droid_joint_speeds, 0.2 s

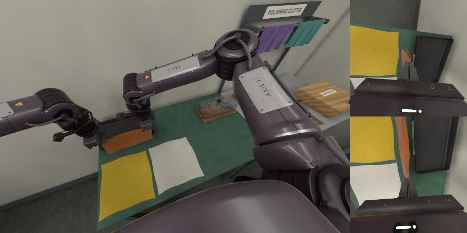R joints 108 15 -115 94 -66 4 79, 520 -35 184, 20 0 -98, 98 -1 20, 2. L joints 110 38 -118 104 -66 0 64, 521 174 183, 20 0 -98, 98 0 20, 2. Torso joints 796. Base. Camera 129 -29 684, 61 -25 -75, -38 -92 0

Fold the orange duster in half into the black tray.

[-0.05, -0.24, -0.05, -0.40, 0.11, -0.15, -0.13, 1.00, 0.00, 0.00, -0.11, -0.29, 0.21, -0.10, -0.32, 1.00, 0.003, 0.000, 0.000, 0.00]
